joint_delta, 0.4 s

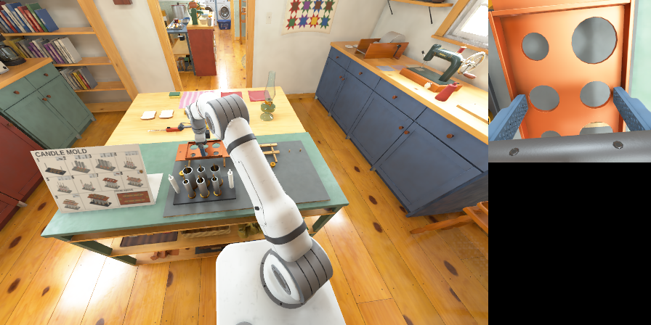R joints -24 52 70 0 58 -65, 675 278 109, 0 0 -100, 100 -1 0, 101. Torso joints 511. Base. Head -7 49. Camera 2 141 739, 65 -8 -76, -12 -99 0

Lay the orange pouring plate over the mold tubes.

R479376600500523520509 B500500500 E501500
